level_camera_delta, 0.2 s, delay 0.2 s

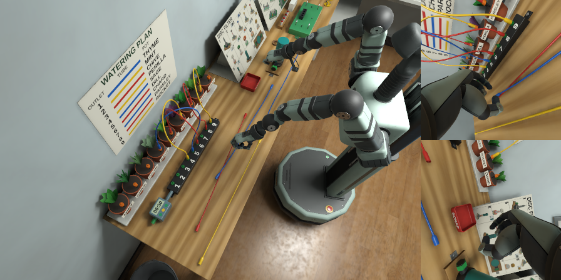R 298 980 968, 6 94 33, -98 0 18, 10, tips 15 23 90, 14 56 92, 5 37 62, -9 34 55. L 124 1040 525, -7 94 -33, 98 1 -18, 10, tips 15 -23 90, 14 -56 92, 6 -36 62, -8 -33 55. Base. Camera 1151, -1 88 48, 100 1 0

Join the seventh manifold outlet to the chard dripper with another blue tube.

R501499499500500500501t501499500i500500500m500500500r500500500 L501500500500500500501t500500500i500500500m500500500r500500500 B444483459
